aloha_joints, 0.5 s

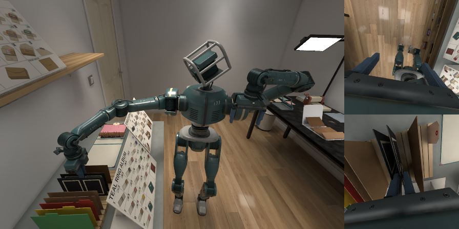R joints 100 59 -110 43 -78 86 -117, 505 -591 1015, 0 0 -100, -99 -17 0, 13. L joints 152 42 -111 112 139 -97 64, 313 163 1270, 0 0 -100, 0 -100 0, 110. Torso joints 443. Base. Camera 961 -108 1649, -86 -9 -50, -12 99 2
[2.650, 0.738, -1.935, 1.953, 2.425, -1.685, 1.118, 1.00, 1.742, 1.027, -1.925, 0.751, -1.355, 1.499, -2.041, 0.11, 0.443, 0.000, 0.000, 0.000]

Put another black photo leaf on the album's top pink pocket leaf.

[2.650, 0.738, -1.935, 1.953, 2.425, -1.685, 1.118, 1.00, 1.744, 1.028, -1.925, 0.751, -1.356, 1.501, -2.040, 0.00, 0.443, 0.000, 0.000, 0.000]
